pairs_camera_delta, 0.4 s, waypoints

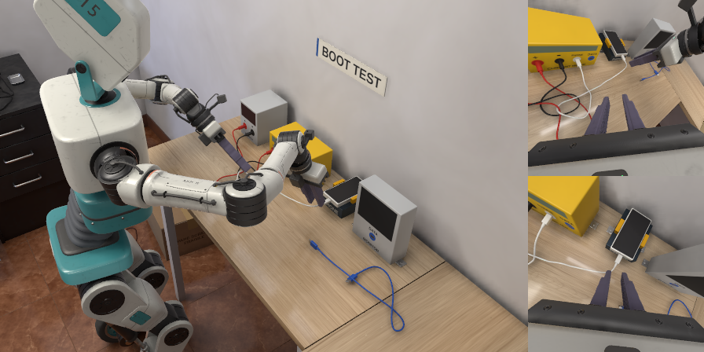R 151 69 1530, 32 59 74, 79 26 -55, 24. L -57 -29 1576, 66 73 20, 17 11 -98, 30. Base. Camera 1109, 0 -77 -63

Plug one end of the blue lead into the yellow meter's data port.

R: position x=-10 y=+11 z=-11 rotation rx=-10.8 ry=-12.3 rz=-7.8 grip=+1 | L: position x=+8 y=+9 z=+2 rotation rx=+0.2 ry=-1.3 rz=-1.6 | base forward=+0 left=+0 turn_left=+0.0
